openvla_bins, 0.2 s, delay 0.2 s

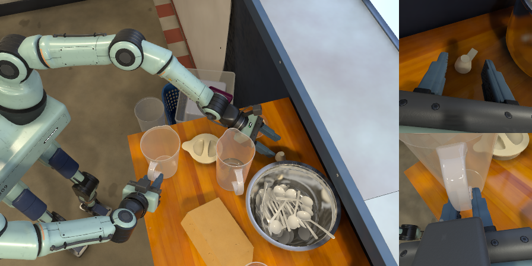R -131 133 1119, 27 -42 87, 95 25 -18, 22. L 228 40 1183, 81 53 25, -38 80 -46, 52. Camera 1101, -1 -50 -86

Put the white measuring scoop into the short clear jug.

128 128 128 128 128 128 0 138 137 134 126 129 127 133
